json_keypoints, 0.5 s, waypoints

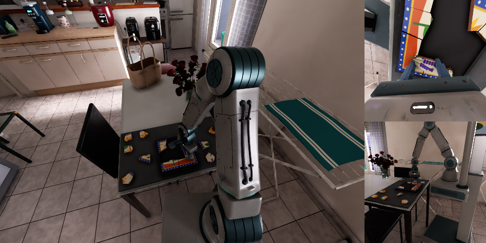R 395 107 799, 0 1 -100, 83 55 0, 52. Base. Camera 3 147 1491, 68 -3 -74, -4 -100 0
{"arm": {"points": [395.3, 106.6, 919.4, 365.4, 87.3, 799.3, 425.5, 127.2, 799.6]}, "base": [0.0, 0.0, 0.000]}

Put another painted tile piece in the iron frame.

{"arm": {"points": [395.4, 106.2, 917.3, 365.4, 86.9, 797.2, 425.5, 126.8, 797.5]}}
